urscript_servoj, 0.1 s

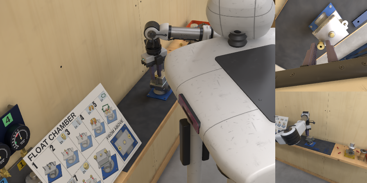R joints 42 102 -77 110 -74 98 -126, 670 118 121, 0 -1 -100, 30 -95 0, 24. Torso joints 574. Base. Camera -643 448 1004, 80 -14 -58, -25 -96 -10
servoj([0.7252, 1.7865, -1.3435, 1.9265, -1.2883, 1.7081, -2.2048])
rq_move(200)
set_torso([0.574])
set_base([0.000, 0.000, 0.0000])

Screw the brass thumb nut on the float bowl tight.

servoj([0.7109, 1.7361, -1.3096, 1.9252, -1.3210, 1.7600, -2.7321])
